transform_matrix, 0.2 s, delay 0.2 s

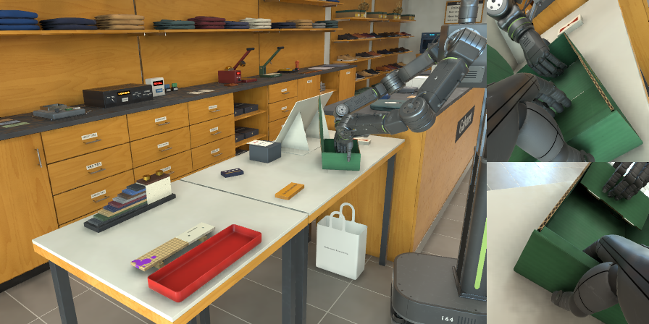R 495 -98 816, -11 -11 -99, -6 99 -10, 6, tips 14 29 104, 18 47 105, 4 49 104, -10 50 102, -24 49 92. L 460 116 861, -4 -13 -99, -22 97 -12, 61, tips 12 -3 105, 17 -76 105, 3 -77 105, -10 -76 102, -23 -77 91. Base. Camera 298 1811 1372, 34 -89 -31, -94 -35 -3
right matrix: -0.992 -0.059 -0.109 0.495 -0.047 0.993 -0.108 -0.098 0.114 -0.102 -0.988 0.816; gripper: 0.006; thumb: 0.014 0.029 0.104; index: 0.018 0.047 0.105; middle: 0.004 0.049 0.104; ring: -0.010 0.050 0.102; little: -0.024 0.049 0.092
left matrix: -0.976 -0.215 -0.037 0.460 -0.209 0.969 -0.129 0.116 0.064 -0.118 -0.991 0.861; gripper: 0.061; thumb: 0.012 -0.003 0.105; index: 0.017 -0.076 0.105; middle: 0.003 -0.077 0.105; ring: -0.010 -0.076 0.102; little: -0.023 -0.077 0.091
base: 0.000 0.000 0.000

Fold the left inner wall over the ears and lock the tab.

right matrix: -0.990 -0.055 -0.132 0.493 -0.041 0.993 -0.111 -0.101 0.137 -0.105 -0.985 0.806; gripper: 0.000; thumb: 0.013 0.037 0.102; index: 0.018 0.043 0.103; middle: 0.004 0.048 0.104; ring: -0.011 0.049 0.101; little: -0.023 0.048 0.091
left matrix: -0.979 -0.192 -0.066 0.459 -0.191 0.981 -0.012 0.115 0.067 0.001 -0.998 0.854; gripper: 0.060; index: 0.017 -0.075 0.105; middle: 0.004 -0.075 0.106
